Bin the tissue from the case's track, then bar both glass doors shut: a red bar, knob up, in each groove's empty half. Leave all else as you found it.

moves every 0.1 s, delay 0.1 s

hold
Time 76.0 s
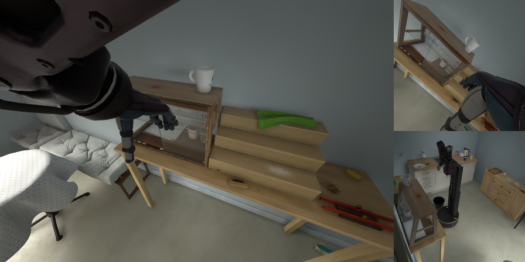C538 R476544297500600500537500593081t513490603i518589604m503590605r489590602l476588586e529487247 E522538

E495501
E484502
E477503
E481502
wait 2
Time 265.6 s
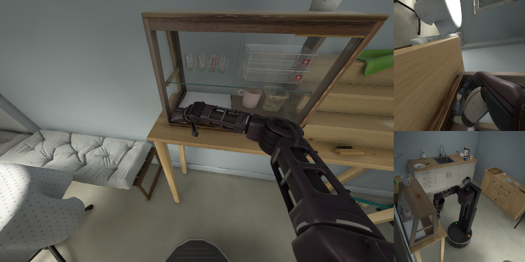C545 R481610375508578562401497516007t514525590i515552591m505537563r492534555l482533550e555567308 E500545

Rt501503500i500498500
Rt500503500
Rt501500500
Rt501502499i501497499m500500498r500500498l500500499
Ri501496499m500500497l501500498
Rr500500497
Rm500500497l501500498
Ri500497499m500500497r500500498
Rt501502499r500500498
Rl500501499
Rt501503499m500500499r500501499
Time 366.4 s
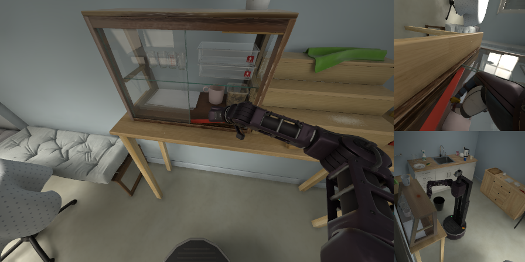C545 R524596366523557579403516517003t512527604i513549606m505537556r492535550l482534545e590568290 E500545

R501507499501500507500
R501507499501500506500
R501507499501500505500
R501506499501500505500
R500505499501500505500
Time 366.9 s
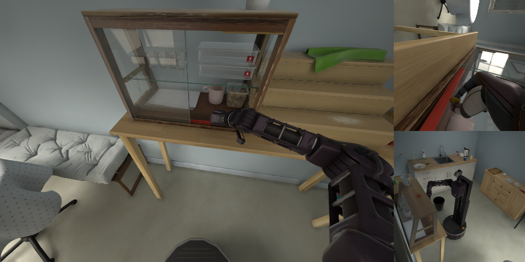C545 R525600366517557580402506517003t512527604i513549606m505537556r492535550l482534545e592572287 E500545

R500505499501500503500t502507498
hold
hold
hold
R499500499499499500500
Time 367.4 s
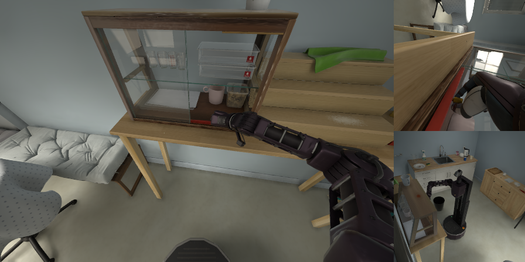C545 R525601366515557581402501517002t511528604i513549606m505537556r492535550l482534545e593574286 E500545

hold
R499500501
hold
R499500501t503507498
R499501500
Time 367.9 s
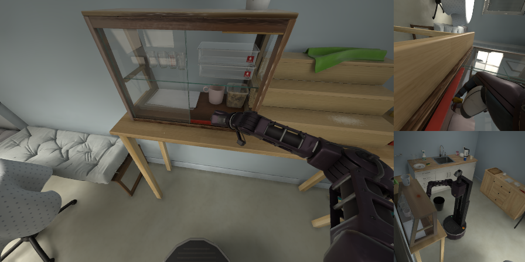C545 R525601367514558581401501516002t511528604i513549606m505537556r492535550l482534545e593573286 E500545

R499502499
R499503499
R499503499
R499502499t501502500
hold
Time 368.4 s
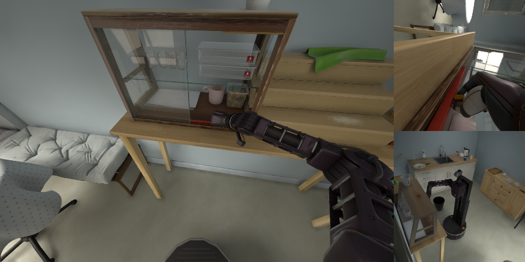C545 R525602367514558581401501516000t513532603i514545605m505537556r492535550l482534545e593574286 E500545

R499501498t501502500
Rt501503499i501495498
Rt501504499
hold
Rt500502500i500498500
Rt500499500i500501500
Rt501497500i500502500
Rt501495500i500504500
Rt501488500i499513500m500500502r500500501l500500501
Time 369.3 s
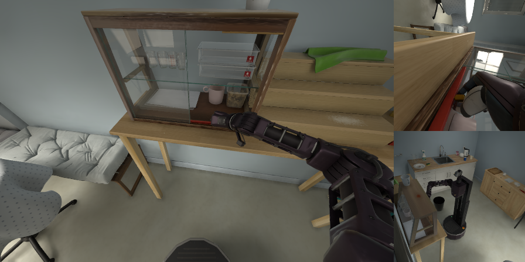C545 R525603367514558581401500516000t512530603i514546605m505537556r492535550l482534545e593574286 E500545

Rt501479500i499523499m500500504r500499503
Rt501478500i499524499m500500504r500499504l500500501
Rt502481499i500518498m500500504r500500504l500500501
Rt503487499i500510498r500500502l500500501
Rt502505501i500494501r500500502l501499504
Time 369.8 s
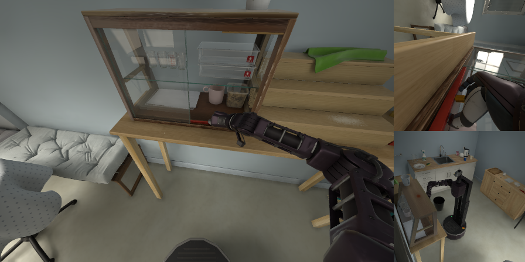C545 R525603367514558581401501516036t511506603i512573604m505537561r492534554l482534546e593574286 E500545

Rt503527498i502474499m500500499r500500499l501499502
Rt505544490i505459490m500500497r500500497l501500500
Rt507546481i507458481r500500497
Rt504525489i504478489m500500497r500500498l500500498
Rt503513495i502487495m500500497r500500498l500500498
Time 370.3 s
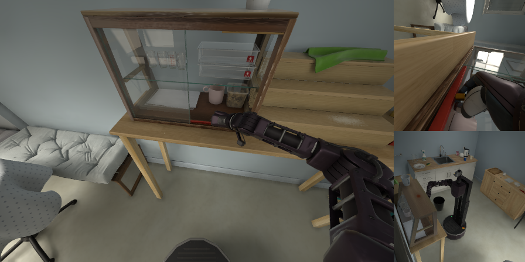C545 R525603367514558581401501517000t511539598i515542599m505537558r492534552l482533547e593574286 E500545

Rt504503500i501496500m500500498r500500498
Rt504497503i499501502m500500497r500500498l500501498
Rt503495503i498502502r500500498
Rt503495503i498503502m500500498r500500498l500501498
R498500497m500501499r500501498
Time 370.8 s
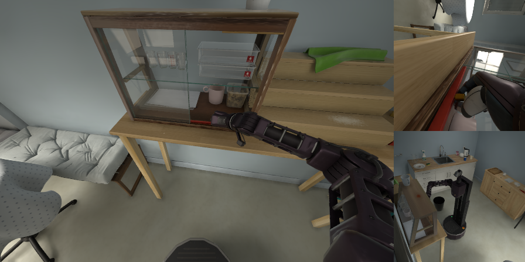C545 R525603367514558581401501517000t511534602i515545603m505537554r492534549l482534545e593574286 E500545

R498498498i499502501m500501501r499501500
R498496499t500499501m500500502l500500501
Rt501499501m500500503r500500502l500499502
Ri500501501m500499503r500500503l500499503
R499498499t501492501i499508501m500498505l501498504
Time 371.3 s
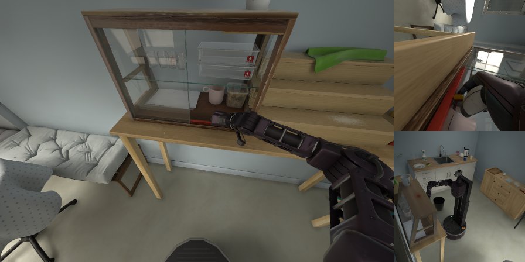C545 R525602367514558580401501516000t512531604i513548604m505537556r492534550l482534545e593574286 E500545

Rt500482501i499517501r500500502
Rm500499503r500500502
Rt500489500m500500502l500500501
Rm500502502r500500502l500500501
Rl500500501
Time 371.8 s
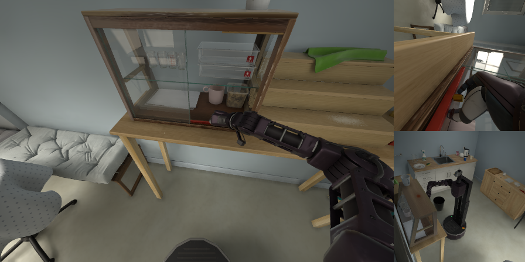C545 R525602367514558581401501516024t512514605i512565606m505535561r492534553l482532549e593573286 E500545

Rm500501501r500500502
R499498499l500501501
R499492498
R499485496
R501483492
R505486486
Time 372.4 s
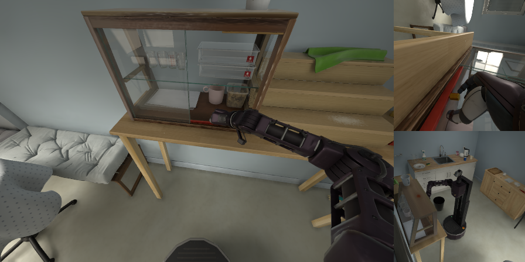C545 R525599366514558581401501516026t513513605i512565606m505537562r492534555l482533550e593572286 E500545

R512490477
R518493468
R522496463
R521497465
R512499477
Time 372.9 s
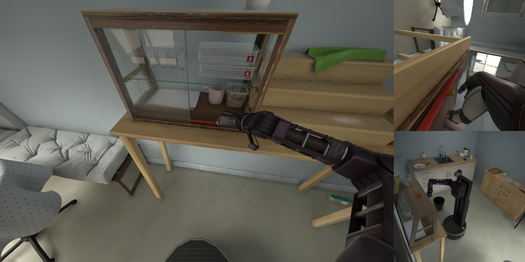C545 R532594354514557581401501517026t513513605i512565606m505537562r492534555l482533550e602569277 E500545

R503499491
hold
hold
hold
hold
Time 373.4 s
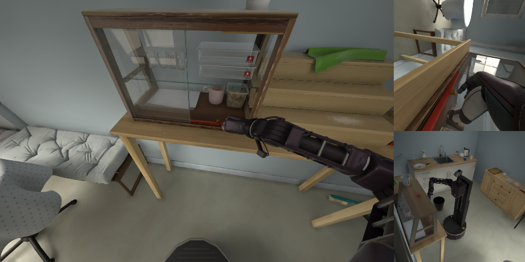C545 R536594348514558581401501516026t513513605i512565606m505537562r492534555l482533550e606568271 E500545

Ri500501500
Rt513506500i501508500m500500505r500499501
Rt535524494i503529495m498509526r500500514l500499505
Rt544543481i506543485m497545542r497522541l497506524
Rt531555467i507541479m498582524r494566539l489535537
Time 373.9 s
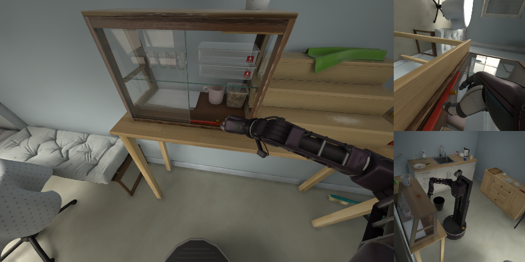C545 R536594348514558581401501516024t537525603i514584604m505539580r492533564l482532553e606568271 E500545

Rt504554462i507524484m500582496r494582513l482564520
Rt489536474r497563489l487562497
Rt490515490i503506494m501510493l495536486
Rt494502501i502501499m501493505r500508494l500509493
Rt495494508i502493507m500454518r501482511l500496504
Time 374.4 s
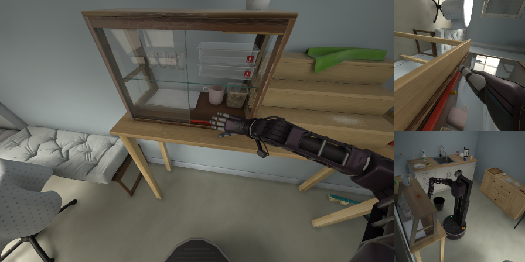C545 R536594348514558581401501516024t551585563i522618584m503624591r486617587l466599575e606568271 E500545

Rt490489513i501480516m501419495r504436510l506463513
Rt482484513i501477516m501422461r506416478l514436493
Rt482488508m498456449r505439453l514441467
Rt487492503i500491504m499490466r502477454l513472460
Rt495497500m501500488l506496476
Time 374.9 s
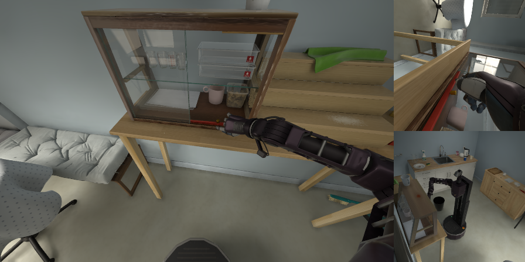C545 R536594348514558581401501516000t531569579i524594601m504534561r492531563l481532562e606568271 E500545

Rt498497500m500500496r500500493l501500491
R500500500r500500498l500500497
R508503502m500500499l500500498
R516507504500501501500l500500499
R520509505
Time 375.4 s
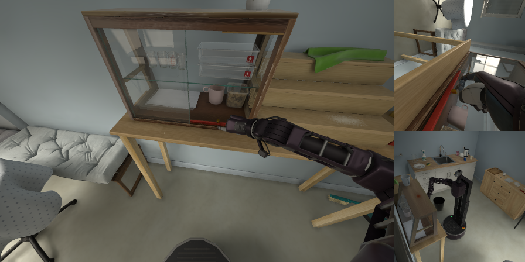C545 R538594349514558580401500517000t527566579i524592602m504534554r492532550l482532546e606568271 E500545

R520509506499501502500
R520509506
R520509506500501501500
R520509505500502501500
R520509506499502502500
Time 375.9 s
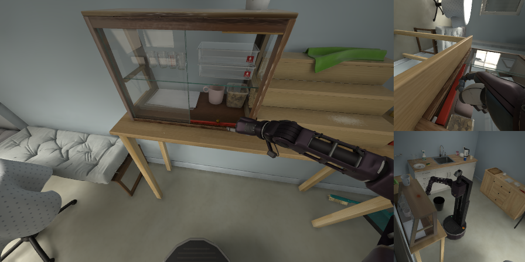C545 R549599352514559580402498518000t527565579i524592602m504534554r492532550l482531546e609567265 E500545

R520509506
R519507505500501501500
R512504503
hold
R499500500
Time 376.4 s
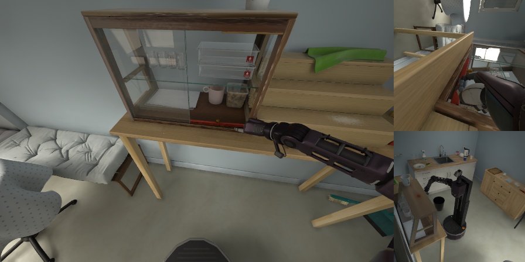C545 R557603355514560579402496520000t527565579i524592602m504534554r492532550l482531546e610565262 E500545

hold
hold
R499500499
hold
R498501499
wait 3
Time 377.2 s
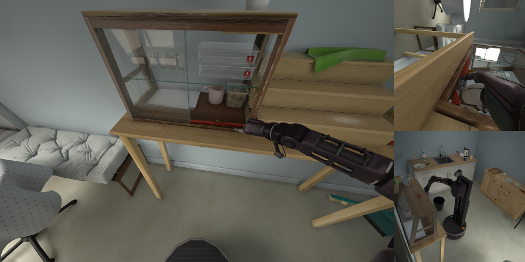C545 R557603355514560579402496520000t527565579i524592602m504534554r492532550l482531546e610566262 E500545

R499500505
R500500510
R500500510
R499500507
R499500505
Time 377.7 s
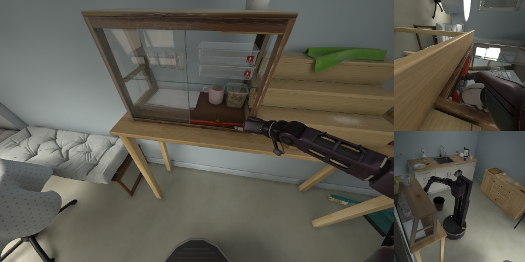C545 R558604358514560579402496520000t527565579i524592602m504534554r492532550l482531546e609566265 E500545

R500500503
R500500503
R500500504
hold
Rl499500501
